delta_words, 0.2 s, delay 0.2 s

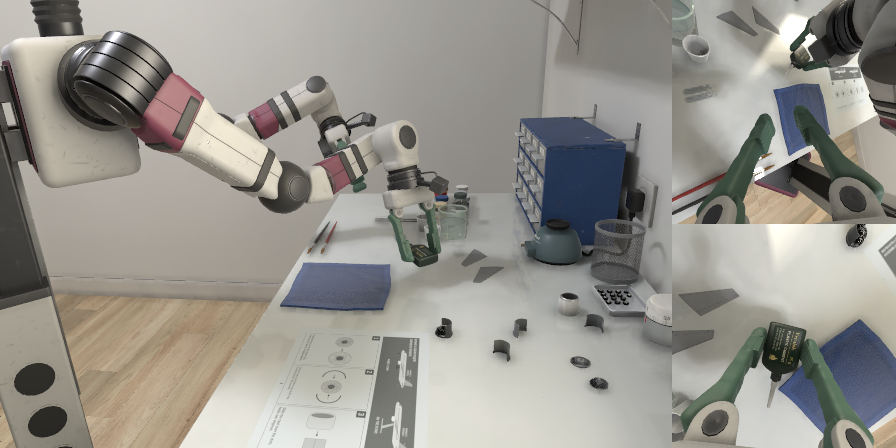R 137 375 888, 17 95 -25, -92 6 -39, 43. L 29 282 1065, 32 71 -63, -13 -63 -77, 26. Camera 443, -2 33 94, 100 6 0

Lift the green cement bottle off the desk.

R left 20 up 22 away 51 tipaway 9 ccw 15 tipright 3 close 8 L left 2 down 1 away 1 cw 3
